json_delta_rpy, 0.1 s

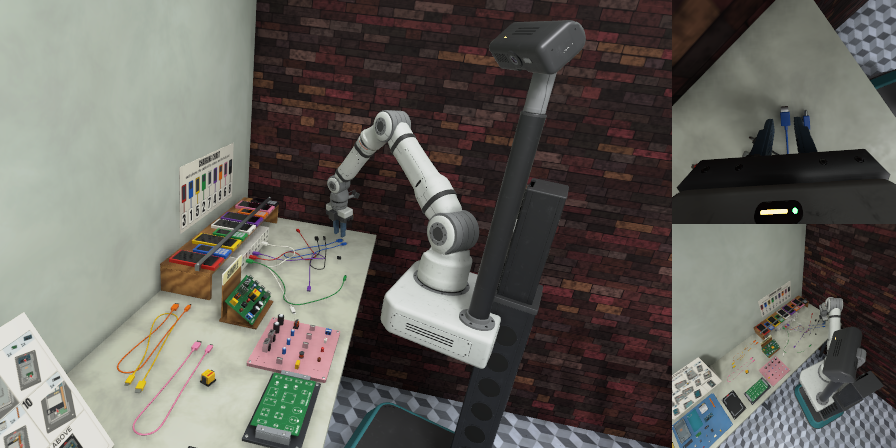R 563 -325 842, -5 -19 -98, -96 30 -1, 28. Base. Camera -156 1207 1549, 40 -84 -37, -87 -47 12

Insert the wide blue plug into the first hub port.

{"arm": {"position": {"x": -0.2, "y": 0.0, "z": -5.4}}}
